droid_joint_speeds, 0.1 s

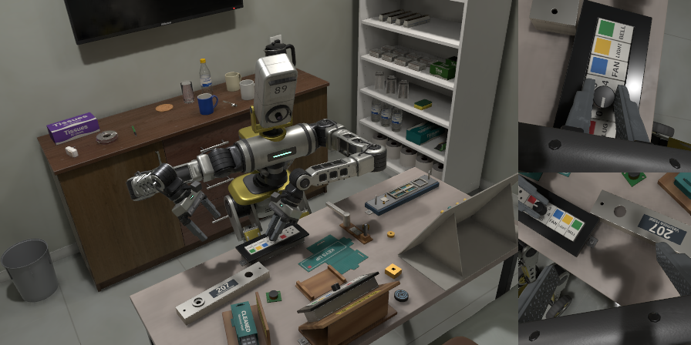R joints 140 94 -107 109 117 -91 153, 367 -372 175, 38 45 -81, 77 -64 1, 106. L joints 95 7 -88 99 -92 56 12, 373 -172 63, 9 -60 -80, -99 -14 0, 22. Torso joints 238. Base. Camera 1563 -636 1084, -80 30 -52, 39 91 -9

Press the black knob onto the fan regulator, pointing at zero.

[0.00, -0.01, 0.00, -0.01, 0.00, 0.00, 0.00, 0.04, -0.05, 0.01, -0.04, 0.00, -0.05, -0.03, 0.00, 1.00, -0.001, 0.000, 0.000, 0.00]
